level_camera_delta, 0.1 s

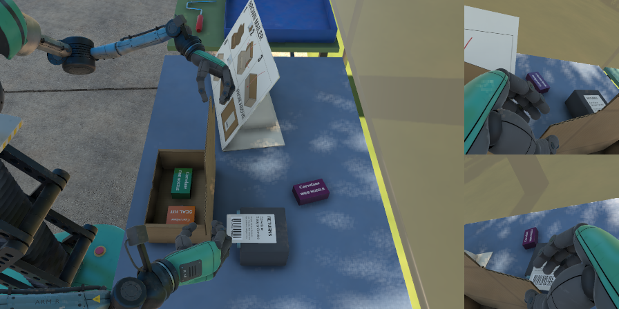R -56 667 387, 0 49 87, 100 1 -1, 28, tips 15 25 124, 21 68 125, 4 68 126, -13 69 122, -28 71 109. L -48 669 776, -3 50 -86, -100 0 3, 28, tips 15 -25 125, 21 -68 126, 4 -68 125, -12 -69 122, -28 -71 109. Base. Camera 876, 0 76 65, 100 0 0

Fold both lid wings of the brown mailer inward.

R499509517500500500499t500500500i500499501l500500500 L500510482500500500499r500500500l500499500 B500500500
